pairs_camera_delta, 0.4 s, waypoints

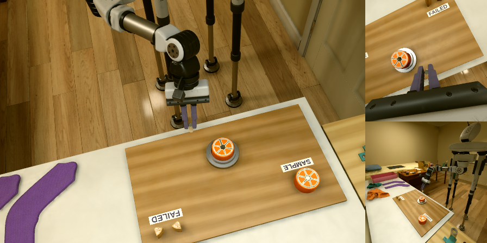R 21 6 992, 9 84 53, -100 8 4, 11. Camera 963, -8 -51 -85

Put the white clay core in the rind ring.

position x=+77 y=+34 z=-28 rotation rx=+0.0 ry=-1.0 rz=-1.8 grip=-2
